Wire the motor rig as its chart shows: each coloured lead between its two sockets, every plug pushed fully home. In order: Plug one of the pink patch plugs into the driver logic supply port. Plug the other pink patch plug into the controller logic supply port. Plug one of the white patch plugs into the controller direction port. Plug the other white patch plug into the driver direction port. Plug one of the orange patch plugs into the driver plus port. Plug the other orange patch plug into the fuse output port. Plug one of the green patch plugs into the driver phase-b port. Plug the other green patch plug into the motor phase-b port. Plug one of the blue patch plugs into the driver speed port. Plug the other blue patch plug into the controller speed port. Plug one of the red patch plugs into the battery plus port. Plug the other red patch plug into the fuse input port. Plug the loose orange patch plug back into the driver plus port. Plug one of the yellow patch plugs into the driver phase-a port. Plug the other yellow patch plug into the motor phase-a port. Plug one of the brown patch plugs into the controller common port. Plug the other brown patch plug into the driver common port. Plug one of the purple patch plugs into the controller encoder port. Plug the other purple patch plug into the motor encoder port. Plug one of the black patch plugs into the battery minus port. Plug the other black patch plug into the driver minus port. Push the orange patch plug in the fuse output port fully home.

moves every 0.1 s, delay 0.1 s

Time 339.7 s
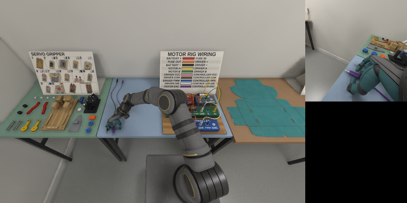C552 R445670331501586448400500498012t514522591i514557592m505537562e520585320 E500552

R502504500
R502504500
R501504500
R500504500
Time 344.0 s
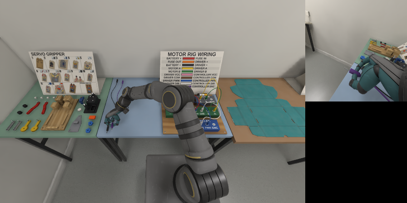C552 R447651331501586449400500498000t515531589i516550591m505538553e526571314 E500552

R544422501t501512494i501488493
R548422500t502514492i502487492
R550423500t503515491i503486491
R551424500499500499500t503517490i503484490
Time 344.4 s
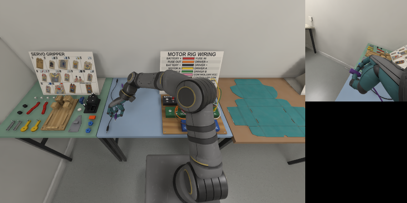C552 R460627331500586449400500498000t515532589i515550591m505538553e535557303 E500552

R551425500497505498500
R551426500494513497500
R548431500490523496500t502516491
R544436500487532495500
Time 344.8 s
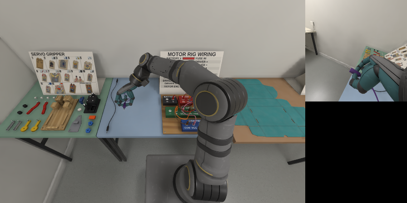C552 R475604331498585447400502506000t515533589i516550591m505538553e541548289 E500552

R540443501484537495500
R537448501483540495500
R535454501481541496500
R535460500480541497500
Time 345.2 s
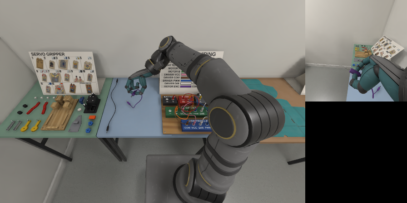C552 R487586331480576438410511543000t515533589i516550591m505538553e541543274 E500552

R536469500478540498500
R537478500476538499500t503512493i502487492
R537490500474536500500t502508496i501491495m500501499
R536500501472535501500t502506497i501493496
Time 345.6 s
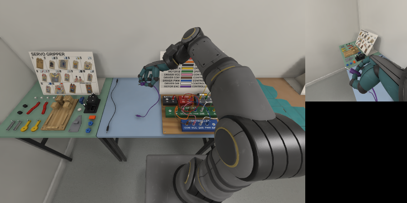C552 R496576331457564436433524570000t515533589i516550591m505538553e539542265 E500552

R533510501470533501500
R530516501468532502500
R526521500466530503500
R523523500465529504500
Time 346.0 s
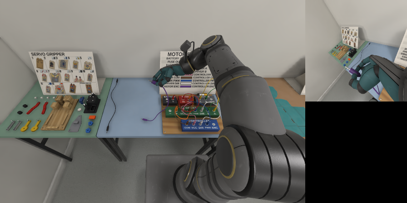C552 R506578331430541441463551578000t516532590i516550591m505539552e538542261 E500552

R521525500465528504500
R519526500465527505500
R519526500464527505500
R519525499464527506500
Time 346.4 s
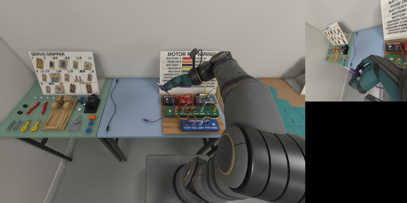C552 R512585331412516454482576562000t516532590i516550591m505539552e539542261 E500552

R518525499464526506500
R518525499464526507500
R518525500463525507500
R518525500463525508500
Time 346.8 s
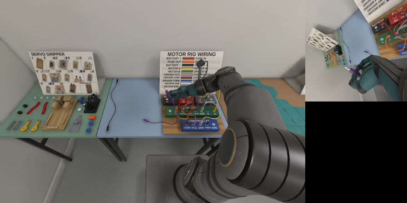C552 R517592332402496479489594532000t516532590i516550591m505539552e540542263 E500552

R518525500463524508500
R518526500463524509500t501508497i501492496m500499501
R518526500463523509500t501510495i501490494
R519526500462523510500t502512494i502488493
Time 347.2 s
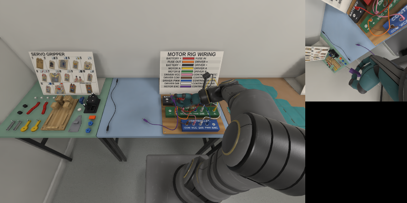C552 R523599333402484510484599496000t516532590i516550591m505538552e543542266 E500552

R519526500462522510500t502513492i503487492
R519526500462522511500t502515491i503486491
R520525501462522511500t502516490i504484490
R522525501463522512500
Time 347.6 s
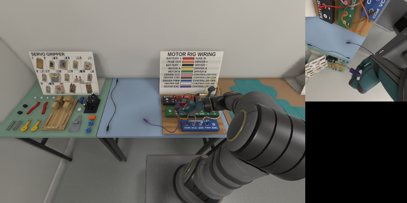C552 R529608333410484539468587463000t516532589i515550590m505538553e547543270 E500552

R525524501463523513500
R527523501463523513500
R529522502463523514500
R532521502464523514500
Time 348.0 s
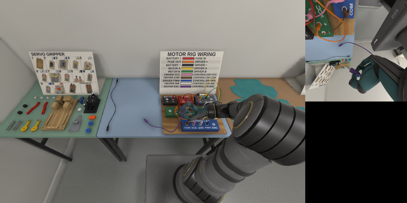C552 R537615334424493565446562443000t516532589i515550590m505538553e553544275 E500552

R536519503465524515500
R541517503465525515500
R546515503466526515500
R552513504467526516500
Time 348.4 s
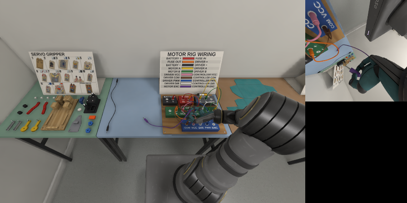C552 R549622336443511582423529443000t516532589i515550590m505538553e559546279 E500552

R561510505469527516500t501514492i503486492
R569509505471527515500t501513494i503487493
R577511505478521512500t501508497i502491496m500501499e535519510
R580517505486514508500t501508496
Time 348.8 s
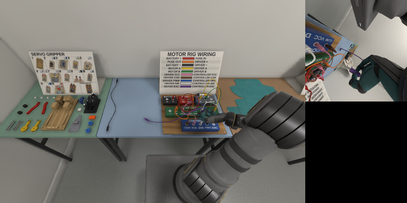C552 R565626337462530587409501459000t516532589i515550590m505538553e564549281 E500552

R570529504493508504500t501510494i502489494
R554539503t501513493i502488492
R533541502t501514492i502486491m500499501
R516535501t502516491i504485490
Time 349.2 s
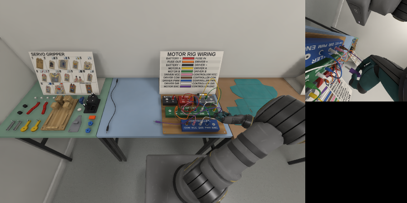C552 R589635339470538587405490472000t516532590i515550591m505539552e580561287 E500552

R506523500t502516490i503484490
Rt502515491i502485491
Rt501510494i502489494m500501499
R499501501t501506497i501493496
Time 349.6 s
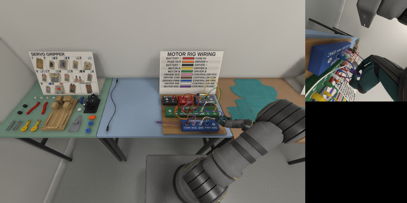C552 R592642338471538588404491472000t516532589i515550590m505538553e583564288 E500552

R499500501
hold
Rm500499501
hold
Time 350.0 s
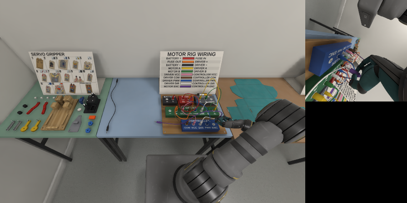C552 R592642339471538588404491472000t516531590i515550590m505539552e583564288 E500552

hold
R499499501
hold
hold
hold
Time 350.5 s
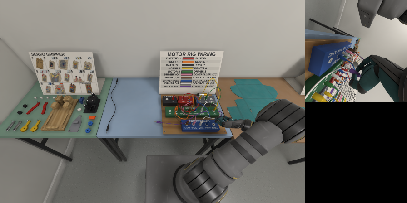C552 R592642339471538588404491472000t516531590i515550590m505538553e583564288 E500552

R500500500
hold
hold
hold
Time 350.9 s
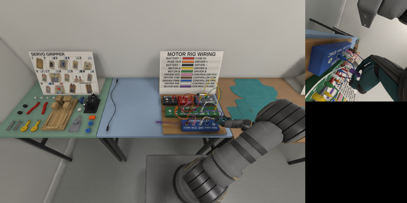C552 R592642339471538588404491472000t516531590i515550590m505538553e583564288 E500552

hold
hold
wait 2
R499508501502500498500
R499517501504500497500
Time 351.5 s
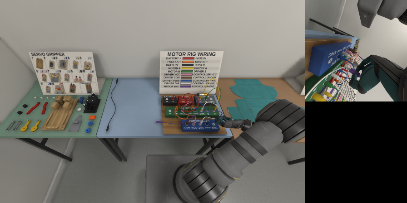C552 R592642339471538588404491472000t516531590i515550590m505538553e583564288 E500552

R499525501505500496500
R499527501506500495500
R500522501
R499515500
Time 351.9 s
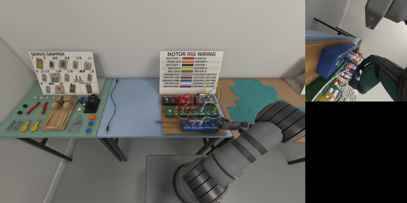C552 R591648339472535589404496472000t516531590i515550590m505538553e585568290 E500552

R500508500
hold
hold
hold
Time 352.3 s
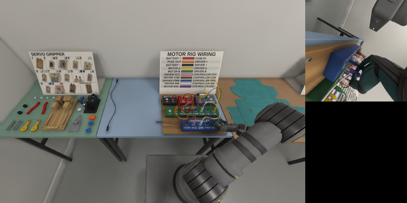C552 R591652339473534590404498472000t516531590i515550590m505538553e587570290 E500552

R500502500
R500504500
R500505500
R500506500
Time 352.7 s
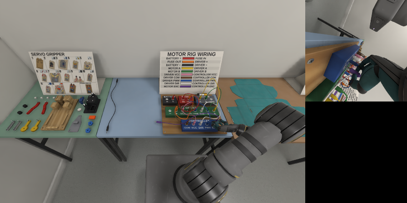C552 R591653339473534590404498472000t516531590i515550590m505538553e587570291 E500552

hold
hold
hold
Rt501510495i502492496
Rt501512494i502490495
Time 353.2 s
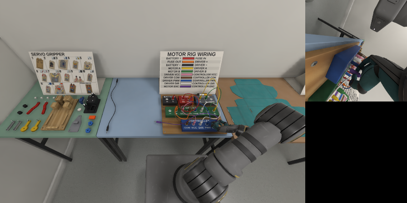C552 R591654339473534590404498472000t515531590i515550590m505538553e588571291 E500552

Rt502513493i503488494
Rt502514492i502486492
R500500501499500500500t502513493i502488493m500501499
R500502501495500498500t502512494i502489494
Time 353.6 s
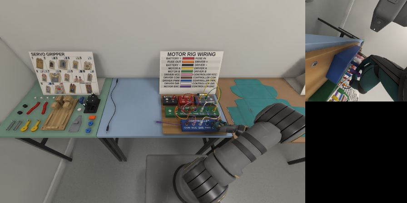C552 R591654339473534590404498472000t515532590i515550591m505538553e588571291 E500552

R500504501489500496500t502513493i500487492
R501506501485500494500t502515491i498485490
R500507502483499494500t503514492i502486491
R500509502482499494500i501485491m500499501
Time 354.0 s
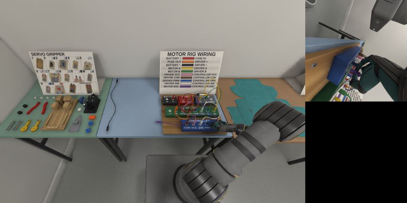C552 R591655339474544586404499472000t515532589i516550591m505538552e585569292 E500552

R500510501482499494500t504516490i503484490
R499512501
R499513500492500497500
R499511500
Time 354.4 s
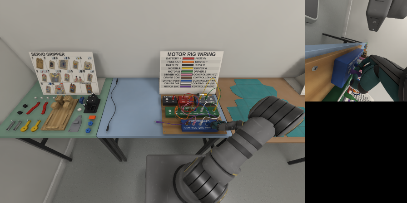C552 R592658339476558578404499471000t514532589i516550590m505538553e582567294 E500552

Rt504516490i503484491
hold
hold
hold
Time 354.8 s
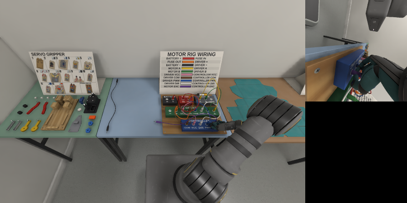C552 R592659339477561576404499471000t511532588i515550590m505538552e582567295 E500552

R500505501500498500500t504512494i502488494
R500504501500496500500t502504498i501495498
R500502501500494500500t500499500i499500500
R500501501500494500500t500499500i497501499
R499500501500497500500t501498500i499502499
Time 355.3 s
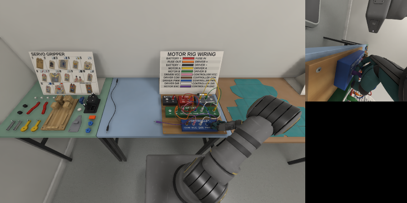C552 R592659339473561575406499467002t511530589i515551591m505538552e582568295 E500552

R499499502500501500500t501498500i500502499
R499499501500504500500t500495501i499504500m500500502
R499498500500506500500t502493502
R501494496i499503501m500499508
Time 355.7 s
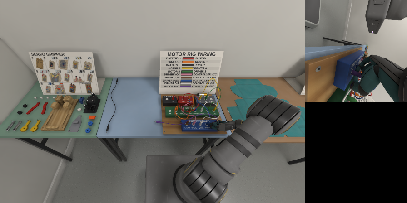C552 R591659339474561575405499468006t511527589i515554591m505538553e582568295 E500552

R503487491m500499506
R505473485501501498500t502498500m500500506
R504459482503499495500m500500504
R498451485508496486500
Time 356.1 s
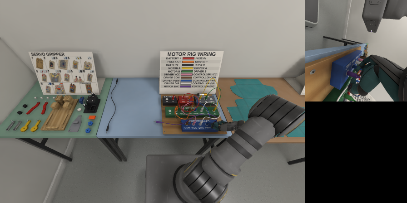C552 R592654336477561576404500471012t514522590i514556592m505537560e580565293 E500552

R488451491514491477500
R477459498518486470500
R468469503519481467500
R464478506519478467500
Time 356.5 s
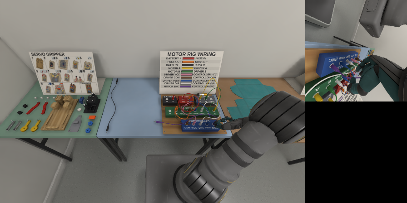C552 R589640333484554583410527465012t514522590i514556592m505536562e569552284 E500552

R464485508518476467500
R466489510518474468500
R469492512517473469500
R472493514517472470500
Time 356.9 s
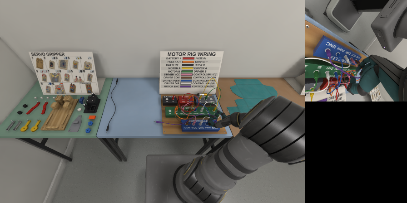C552 R578634336479543588437563454012t514522590i514556592m505536562e555544274 E500552

R474495516516471470500
R475496517516470471500
R476497519516469471500
R477498521516469472500
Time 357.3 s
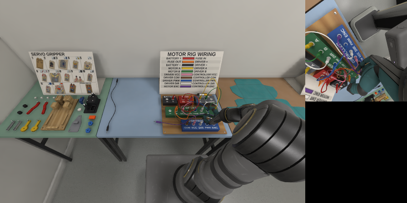C552 R568632341462536585482587455012t514522590i514556592m505536562e547542267 E500552

R477499522515468472500
R476500523515468472500
R475501523514467473500
R473502522514467473500
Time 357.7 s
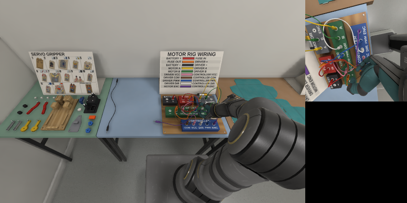C552 R560632347445537575523593471012t514522590i514556592m505536562e545542266 E500552

R472503522513467474500
R470504520513466474500
R468505519513466474500
R466506518512466474500
